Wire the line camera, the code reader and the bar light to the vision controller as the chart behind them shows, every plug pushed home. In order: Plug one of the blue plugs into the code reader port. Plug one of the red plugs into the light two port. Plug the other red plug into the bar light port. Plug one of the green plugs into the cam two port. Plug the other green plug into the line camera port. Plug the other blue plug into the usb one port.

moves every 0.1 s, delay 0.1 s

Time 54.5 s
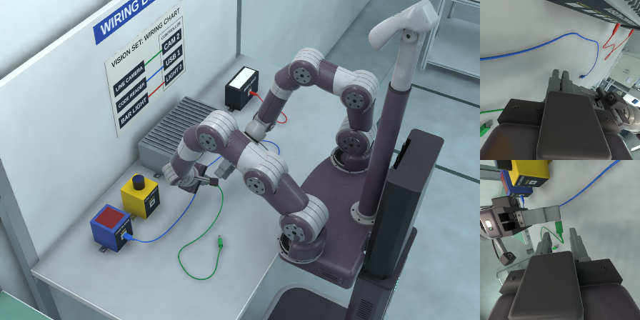C545 R492849577439564453532574559038e556750592 L481855578533575558537434565007e494752525

R500499499 L501499500
hold
hold
hold
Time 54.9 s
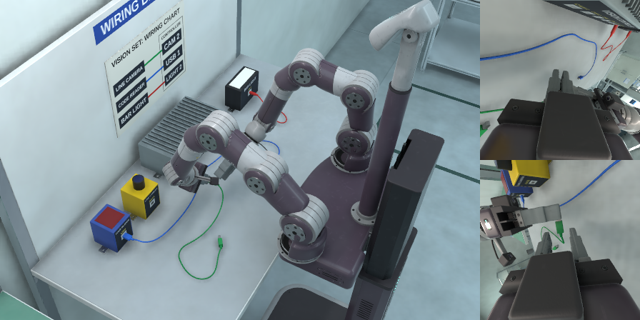C545 R492849577438564453532574559038e556750592 L481854578533574558537433565007e493752526

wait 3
R497503497501501500500
R493507493501502500500
R492509492
R492508493501501501500
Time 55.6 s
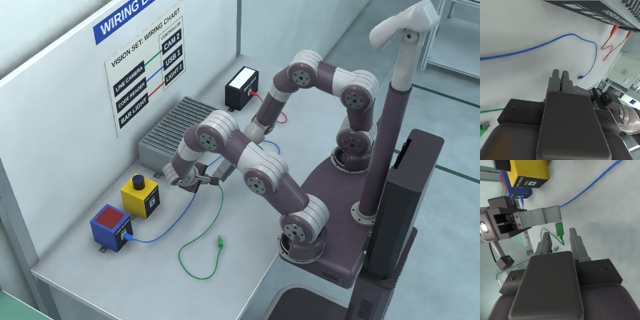C545 R490851575438564455533574559038e554751591 L481854578533574558537433565007e493752526

R494506494
R496504496
hold
hold
